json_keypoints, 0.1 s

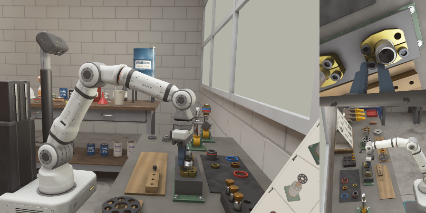R 621 -105 92, 0 0 -100, -18 -98 0, 16. Base. Camera 679 -957 397, -16 98 -13, 99 17 2
{"arm": {"points": [620.6, -105.2, 212.3, 623.9, -87.4, 92.3, 617.4, -122.3, 92.2]}, "base": [0.0, 0.0, 0.000]}

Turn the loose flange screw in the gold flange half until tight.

{"arm": {"points": [620.7, -104.2, 212.0, 624.4, -88.6, 92.1, 617.1, -119.0, 91.9]}, "base": [-0.1, 0.0, 0.000]}
